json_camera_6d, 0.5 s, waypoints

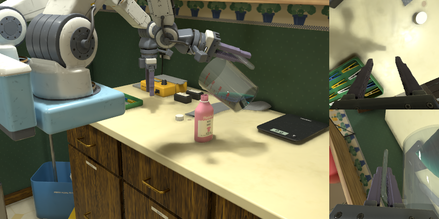R 234 -151 1052, 94 24 23, -33 71 62, 10. L -59 -76 1461, 1 95 32, 25 31 -92, 53. Camera 1399, -1 -95 -33
{"right": {"position": [0.234, -0.151, 1.052], "rotation": [0.018, 0.660, -0.751, -0.331, 0.713, 0.618], "gripper": 0.010}, "left": {"position": [-0.059, -0.076, 1.461], "rotation": [0.967, -0.089, 0.239, 0.255, 0.312, -0.915], "gripper": 0.053}}

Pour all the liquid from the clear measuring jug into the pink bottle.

{"right": {"position": [0.228, -0.162, 1.054], "rotation": [0.034, 0.621, -0.783, -0.287, 0.757, 0.588], "gripper": 0.000}, "left": {"position": [-0.059, -0.075, 1.461], "rotation": [0.969, -0.091, 0.231, 0.248, 0.310, -0.918], "gripper": 0.053}}
